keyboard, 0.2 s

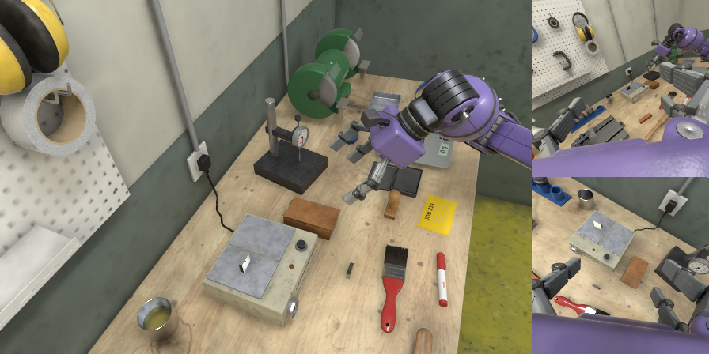R 111 547 563, -66 75 6, 9 0 100, 128. L 227 377 -43, -53 7 85, 85 10 52, 128. Camera 1712, -6 69 72, 100 9 0

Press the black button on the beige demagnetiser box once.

esc
